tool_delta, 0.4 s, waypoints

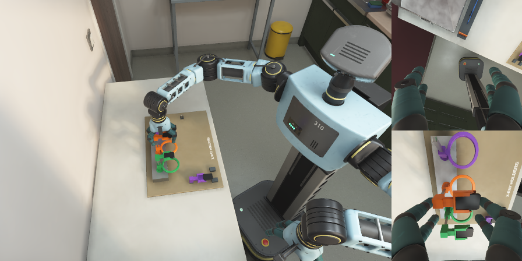R -139 901 668, 2 100 -1, 99 -2 14, 74, tips 19 -45 131, 19 46 131, -19 43 131, -19 -43 131. L 247 711 170, 0 100 0, -52 0 86, 112, tips 19 66 131, 19 -66 131, -19 -66 131, -19 66 131. Base. Camera 1066, 0 78 62, 100 0 0

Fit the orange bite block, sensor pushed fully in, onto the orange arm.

R500501513500501500486t500524498i500464494m500500500r500500500 L499500500 B500500500
